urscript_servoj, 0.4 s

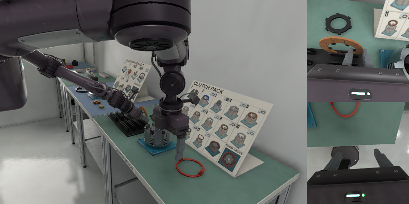R joints 104 50 -116 103 -74 5 -41, 476 -253 162, 0 0 -100, 4 -100 0, 88. L joints 46 41 -77 90 -6 -49 85, 637 153 64, 77 0 -64, 0 -100 0, 25. Torso joints 863. Base. Camera 141 -664 495, 52 78 -33, 84 -54 3
servoj([1.8210, 0.8750, -2.0224, 1.7945, -1.2833, 0.0942, -0.7140]) # right
rq_move(50) # right
servoj([0.8050, 0.7102, -1.3482, 1.5646, -0.1124, -0.8514, 1.4831]) # left
rq_move(198) # left
set_torso([0.863])
set_base([0.000, 0.000, 0.0000])

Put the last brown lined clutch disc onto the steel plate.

servoj([1.8224, 0.8766, -2.0219, 1.7973, -1.2843, 0.0940, -0.7129]) # right
servoj([0.8612, 0.7784, -1.3062, 1.6924, -0.2790, -0.8949, 1.4843]) # left
rq_move(254) # left
